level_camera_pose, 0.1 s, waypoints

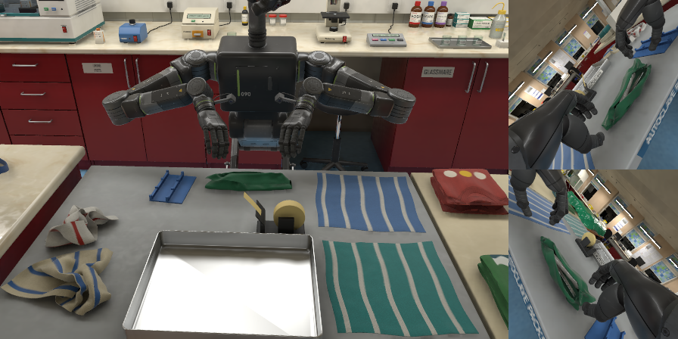R -112 634 1178, 2 93 -38, 45 -34 -82, 36, tips 15 21 125, 21 73 126, 4 73 126, -13 73 122, -28 75 109. L 107 634 1182, -5 92 -38, 48 36 80, 36, tips 15 -22 124, 21 -73 125, 4 -73 125, -13 -73 122, -28 -75 109. Base. Camera 1520, 0 51 86, 100 0 0
R472659544502593462545466418036t500500500i500500500m500500500r500500500l500500500 L527658545495592462548536580036t500500500i500500500m500500500r500500500l500500500 B500500500

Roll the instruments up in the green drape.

R473658546504593464537465414036t500501500m500499500r500499500l500499500 L527658546495593462547535581036i500501500m500501500r500501500l500501500
